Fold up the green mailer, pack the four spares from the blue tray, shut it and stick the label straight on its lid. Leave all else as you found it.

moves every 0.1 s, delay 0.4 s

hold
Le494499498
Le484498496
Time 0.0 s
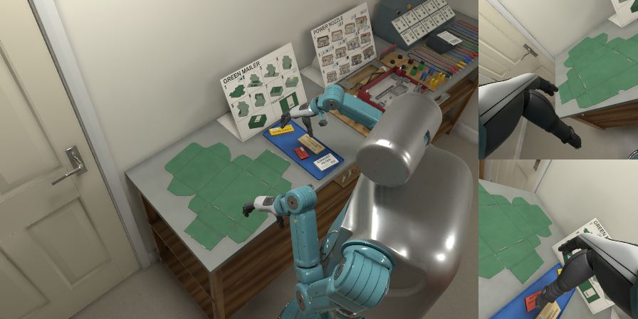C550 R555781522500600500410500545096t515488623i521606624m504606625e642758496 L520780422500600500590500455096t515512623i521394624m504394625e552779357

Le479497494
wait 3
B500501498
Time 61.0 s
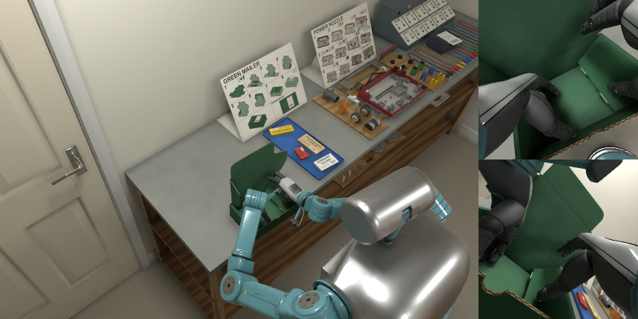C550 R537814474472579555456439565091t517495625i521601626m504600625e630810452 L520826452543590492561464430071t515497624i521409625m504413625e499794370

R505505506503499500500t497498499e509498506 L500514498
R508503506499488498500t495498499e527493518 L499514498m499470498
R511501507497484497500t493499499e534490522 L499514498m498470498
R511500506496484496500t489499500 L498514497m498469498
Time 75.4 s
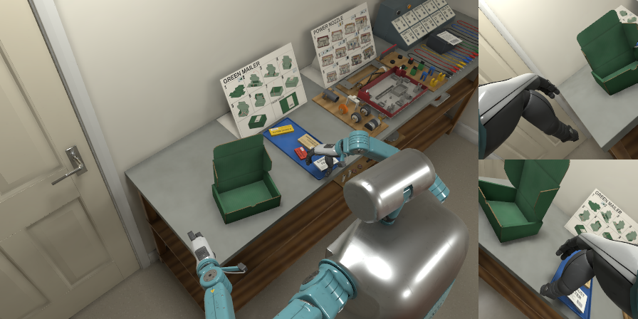C550 R576802498490599490427500569071t515504624i521590625m504590625e662792491 L473789403494591540551537423085t515503624i521404625m504403625e503724300

hold
hold
hold
hold
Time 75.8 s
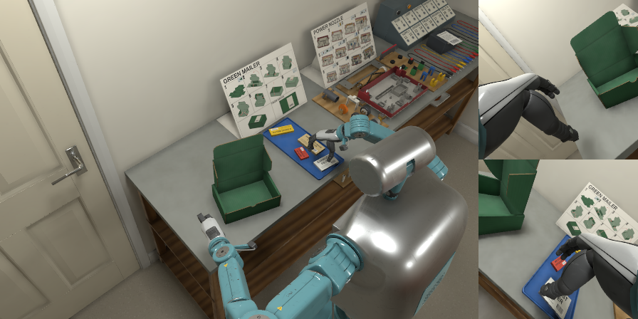C550 R580803512490599489426500567071t515504624i521590625m504590625e665792506 L478789415493591540553537424085t515503624i521404625m504403625e510724313

hold
hold
R502501501501502499500
R513509508503510496500
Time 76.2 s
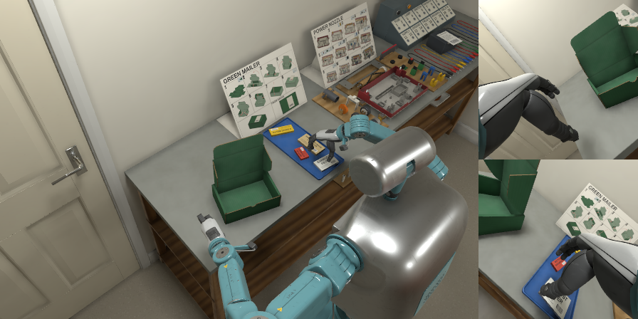C550 R579802511490599490426500567071t515504624i521590625m504590625e665792505 L478789414494591540553537424085t515503624i521404625m504403625e510724312

R524518516506517493500t500502500i500499500
R527524520506517492500i500498500m500498500
R523526520505513494500t500501500
R514524519503508496500
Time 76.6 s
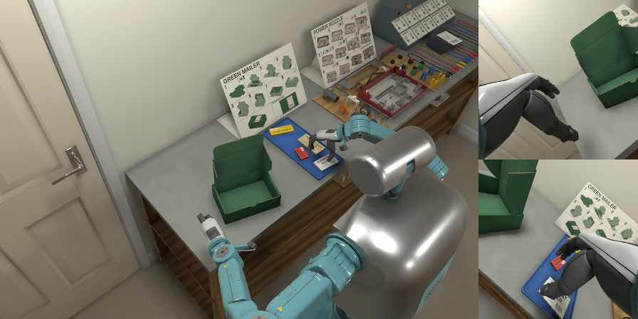C550 R581804513492599492430500572071t515504624i521590625m504590625e666792505 L478789414494591540553537424085t515503624i521404625m504403625e510724312

R506519515
R502511509
hold
hold
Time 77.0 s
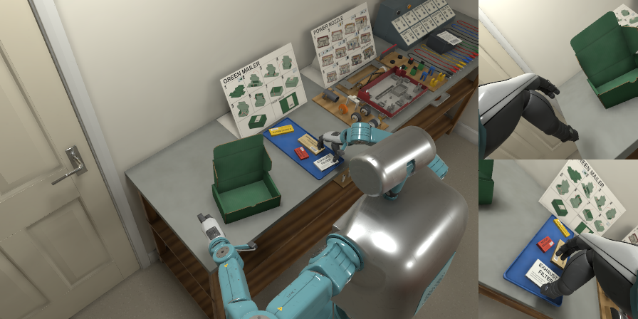C550 R591814521500600500445500584068t515505624i521588625m504588625e673792503 L478789414494591540553537424085t515503624i521404625m504403625e510724312

hold
hold
hold
R499500499
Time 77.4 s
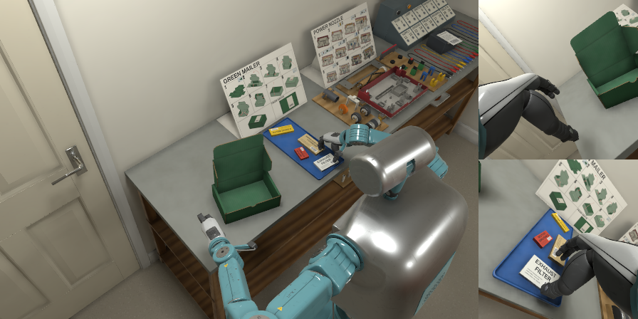C550 R592817524501600500446500584068t515505624i521588625m504588625e675792502 L478789414494591540553537424085t515503624i521404625m504403625e510724312

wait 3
R498512502
R497524503
R498526502
R499518501
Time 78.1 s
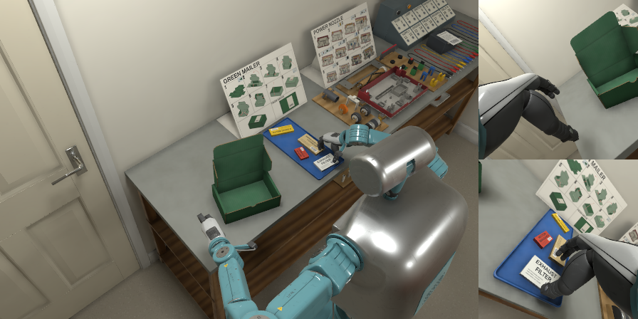C550 R591817523500600500446500584068t515505624i521588625m504588625e674792502 L478789414494591540553537424085t515503624i521404625m504403625e510724312

R499511501
R499506501
R498503502
R498502503
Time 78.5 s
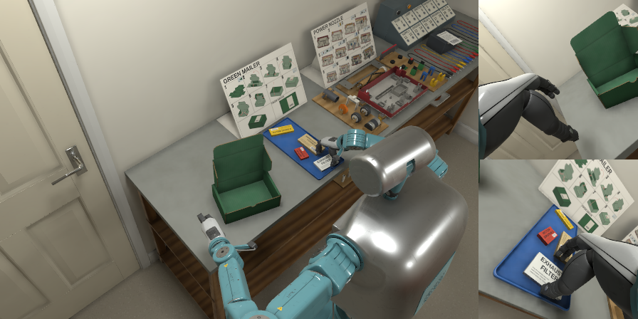C550 R590826524501600500446501584068t515505624i521588625m504588625e675794499 L478789414494591540553537424085t515503624i521404625m504403625e510724312

R498502504
R498503503
R498504503
R499504502
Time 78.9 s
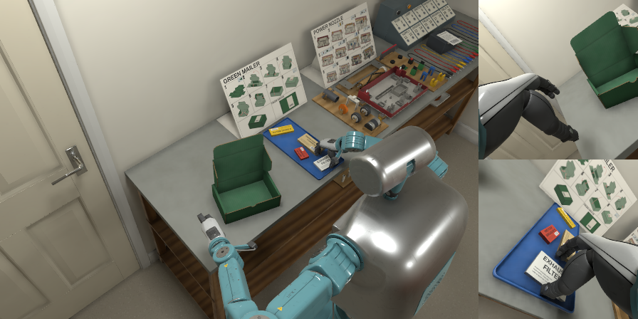C550 R590828525501600500446500584068t515505624i521588625m504588625e675795499 L478789414494591540553537424085t515503624i521404625m504403625e510724312

Rm500501500
hold
R501501498
R502501497t500504500i500496500m500497500
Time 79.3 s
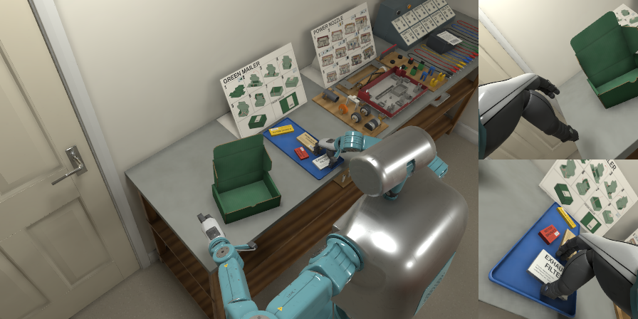C550 R589829526500600500446500584068t515505624i521588625m504588625e674796499 L478789414494591540553537424085t515503624i521404625m504403625e510724312

R502500497t500509500i500494500m500491500
Rt500511500i500494500m500489500
Rt500505500i500494500m500495500
Rt500499500i500495500m499500500
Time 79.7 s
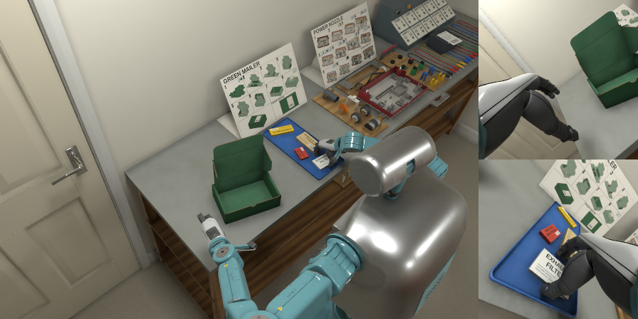C550 R589829526500600500446500584067t515506624i521587625m504588625e674796498 L478789414494591540553537424085t515503624i521404625m504403625e510724312

Rt500502500i500499500m500499500
Rt500509499i500496500m500496499
Rt501516498i500493499m500494499
Rt501517498i500491499
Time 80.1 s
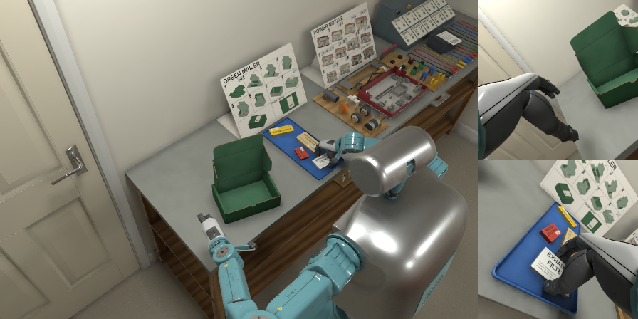C550 R590829525500600500446500584054t515512624i521581625m504581625e675796498 L478789414494591540553537424085t515503624i521404625m504403625e510724312

Rt501517498i499490499m500493499
hold
hold
R500489500i500490499
R499477499
